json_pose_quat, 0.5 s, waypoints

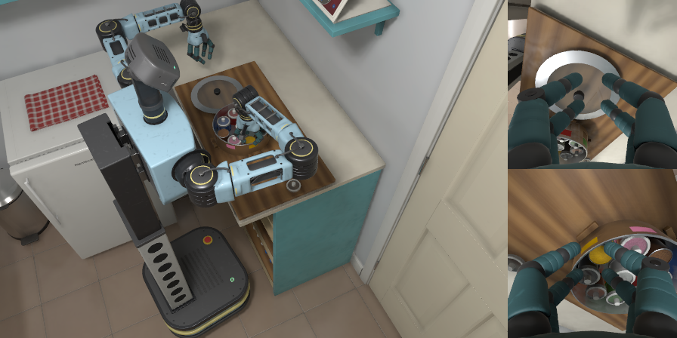R 362 18 122, 8 8 -99, -67 75 0, 25, tips 19 -21 131, 19 21 131, -19 20 131, -19 -19 131. L 409 467 150, 4 -11 -99, 95 30 0, 21, tips 18 18 131, 19 -19 131, -19 -18 131, -19 18 131. Base. Camera -129 -873 1337, 28 51 -81, 85 -53 -4
{"right": {"position": [0.362, 0.018, 0.122], "rotation": [0.053, -0.356, 0.933, 0.023], "gripper": 0.025, "thumb": [0.019, -0.021, 0.131], "index": [0.019, 0.021, 0.131], "middle": [-0.019, 0.020, 0.131], "ring": [-0.019, -0.019, 0.131]}, "left": {"position": [0.409, 0.467, 0.150], "rotation": [0.047, 0.590, 0.805, -0.032], "gripper": 0.021, "thumb": [0.018, 0.018, 0.131], "index": [0.019, -0.019, 0.131], "middle": [-0.019, -0.018, 0.131], "ring": [-0.019, 0.018, 0.131]}, "base": [0.000, 0.000, 0.000]}

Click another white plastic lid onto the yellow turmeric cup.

{"right": {"position": [0.417, -0.164, 0.103], "rotation": [0.048, -0.450, 0.892, 0.027], "middle": [-0.019, 0.021, 0.131], "ring": [-0.019, -0.021, 0.131]}, "left": {"rotation": [0.046, 0.590, 0.805, -0.031], "index": [0.019, -0.018, 0.131], "middle": [-0.019, -0.017, 0.131], "ring": [-0.019, 0.019, 0.131]}}
